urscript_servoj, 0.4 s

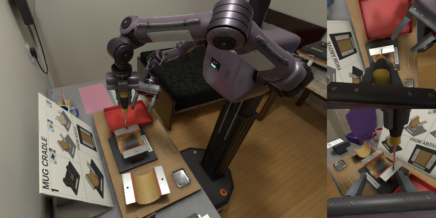R joints -14 45 -4 132 -41 -18 -132, 442 -100 169, 59 66 -46, 74 -67 -1, 70. L joints 125 -11 -126 69 -61 46 -114, 524 -70 258, 0 0 -100, -96 26 0, 29. Torso joints 782. Base. Camera 666 485 735, -37 -64 -67, -90 44 8
servoj([-0.2452, 0.7871, -0.0749, 2.3076, -0.7236, -0.3112, -2.2956]) # right
rq_move(94) # right
servoj([2.1817, -0.1909, -2.1963, 1.2118, -1.0657, 0.8080, -1.9884]) # left
rq_move(188) # left
set_torso([0.782])
set_base([0.000, 0.000, 0.0000])

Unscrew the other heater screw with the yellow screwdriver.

servoj([-0.2464, 0.7866, -0.0749, 2.3067, -0.7225, -0.3102, -2.2975]) # right
servoj([2.0742, -0.1628, -2.0467, 1.1345, -1.2780, 0.6790, -1.1720]) # left
rq_move(255) # left
set_base([0.000, 0.000, 0.0001])
